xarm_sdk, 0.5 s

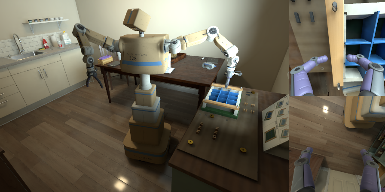R 295 -366 148, 0 0 -100, 0 100 0, 126, tips 0 -74 146, 0 74 147. L 1 727 95, 1 1 -100, 96 -27 0, 45, tips 0 32 130, 0 -30 130. Base. Camera 1321 432 713, -82 -28 -49, -29 96 -6
right.set_servo_cartesian([295.4, -366.4, 148.1, -180.0, -0.1, 180.0])
right.set_gripper_position(850)
right.move_thumb(0.0, -74.4, 146.1)
right.move_index(0.0, 73.6, 146.7)
left.set_servo_cartesian([0.7, 727.3, 94.8, 179.9, -0.6, 74.5])
left.set_gripper_position(304)
left.move_thumb(0.0, 31.5, 129.8)
left.move_index(0.0, -30.2, 130.4)
base.move(0.0, 0.0, 0.0)

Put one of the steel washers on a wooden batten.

right.set_servo_cartesian([295.1, -367.2, 148.0, -180.0, -0.1, 180.0])
left.set_servo_cartesian([-72.7, 717.5, 105.4, 180.1, -0.1, 110.5])
left.set_gripper_position(306)
left.move_thumb(0.0, 31.8, 129.7)
left.move_index(0.0, -30.5, 130.5)
base.move(-0.2, 0.0, 0.0)
